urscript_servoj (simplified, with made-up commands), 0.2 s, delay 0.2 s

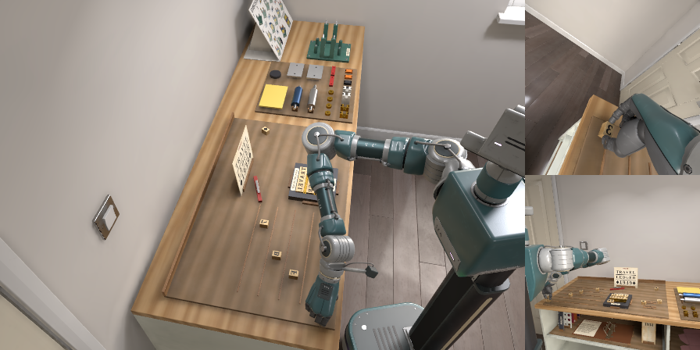R joints 81 34 -108 120 46 -45 43, 408 59 899, -1 -1 -100, 50 86 -1, 14, tips 15 26 124, 16 65 125, 7 44 72, -10 40 64, -21 39 58. Torso joints 740. Base. Camera 623 488 2030, -8 -65 -75, -99 14 -2
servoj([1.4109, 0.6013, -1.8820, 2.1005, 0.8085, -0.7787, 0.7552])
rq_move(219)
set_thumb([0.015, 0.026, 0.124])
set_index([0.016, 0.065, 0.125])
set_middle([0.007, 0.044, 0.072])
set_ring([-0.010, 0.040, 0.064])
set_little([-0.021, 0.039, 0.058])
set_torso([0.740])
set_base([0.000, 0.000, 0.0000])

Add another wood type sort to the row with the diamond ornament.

servoj([1.5010, 0.6588, -1.8619, 2.1737, 0.8949, -0.8148, 0.7646])
rq_move(255)
set_thumb([0.015, 0.033, 0.123])
set_index([0.016, 0.061, 0.125])
set_middle([0.007, 0.044, 0.067])
set_ring([-0.010, 0.041, 0.060])
set_little([-0.021, 0.039, 0.054])
